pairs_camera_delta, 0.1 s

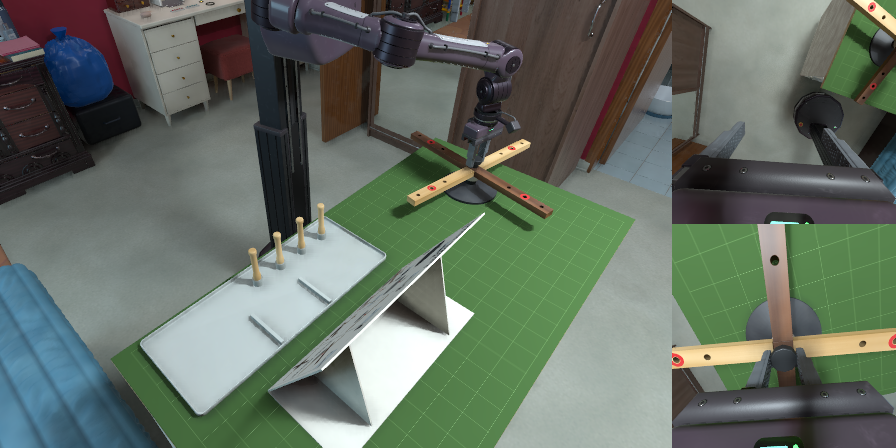R 394 -181 1196, 0 75 66, -81 39 -43, 34. L 397 -676 1357, 0 75 67, -49 58 -65, 110. Base. Camera 761, 0 -75 -67

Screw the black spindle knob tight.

R: position x=+0 y=+0 z=-1 rotation rx=+0.0 ry=+4.0 rz=+3.7 grip=-34 | L: position x=+0 y=+0 z=+0 rotation rx=+0.0 ry=+0.1 rz=-0.1 | base forward=+0 left=+0 turn_left=+0.0
